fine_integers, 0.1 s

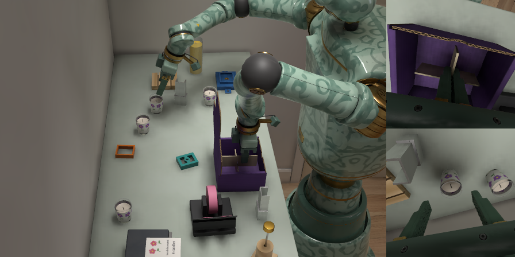R 589 -267 115, 34 -3 -94, 12 99 1, 70. L 340 63 67, 1 -1 -100, 2 100 -1, 2. Base. Camera 571 1191 1170, -5 -76 -65, -100 6 0
58929,-26669,11547,1736,27869,-130,6977,34032,6304,6668,352,31279,-85,177,0,0,0

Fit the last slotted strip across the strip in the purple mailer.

58929,-26673,11543,1737,27867,-131,6977,33979,6299,6124,345,31272,-92,0,-2,-4,-3
